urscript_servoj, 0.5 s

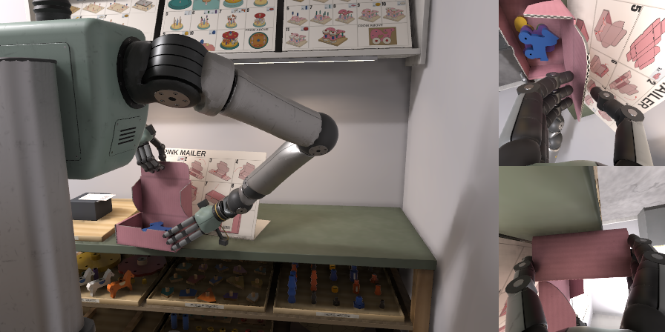R joints 59 48 -104 95 -10 17 -42, 483 -52 41, 13 84 -53, -99 15 1, 126, tips 0 -80 143, 23 71 146, 0 74 146, -23 73 147. L joints 102 37 -107 107 -52 2 -30, 570 61 241, 22 -39 -90, 95 -11 28, 25, tips 0 22 145, 23 -21 146, 0 -21 147, -23 -21 147. Torso joints 860. Base. Camera -631 -543 508, 95 23 -21, 24 -97 -2
servoj([1.0244, 0.8449, -1.8215, 1.6558, -0.1733, 0.2959, -0.7408]) # right
rq_move(0) # right
set_thumb([0.000, -0.080, 0.143]) # right
set_index([0.023, 0.071, 0.146]) # right
set_middle([0.000, 0.074, 0.146]) # right
set_ring([-0.023, 0.073, 0.147]) # right
servoj([1.7744, 0.6533, -1.8650, 1.8616, -0.9059, 0.0329, -0.5156]) # left
rq_move(204) # left
set_thumb([0.000, 0.022, 0.145]) # left
set_index([0.023, -0.021, 0.146]) # left
set_middle([0.000, -0.021, 0.147]) # left
set_ring([-0.023, -0.021, 0.147]) # left
set_torso([0.860])
set_base([0.000, 0.000, 0.0000])

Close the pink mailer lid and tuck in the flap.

servoj([1.0265, 0.8463, -1.8220, 1.6589, -0.1747, 0.2934, -0.7440]) # right
rq_move(9) # right
set_thumb([0.000, -0.071, 0.147]) # right
set_index([0.023, 0.059, 0.149]) # right
set_middle([0.000, 0.071, 0.148]) # right
set_ring([-0.023, 0.071, 0.147]) # right
servoj([1.7818, 0.6086, -1.8652, 1.8544, -0.9134, 0.0226, -0.4801]) # left
rq_move(203) # left
set_ring([-0.023, -0.021, 0.146]) # left
set_torso([0.859])
set_base([0.000, 0.000, -0.0001])
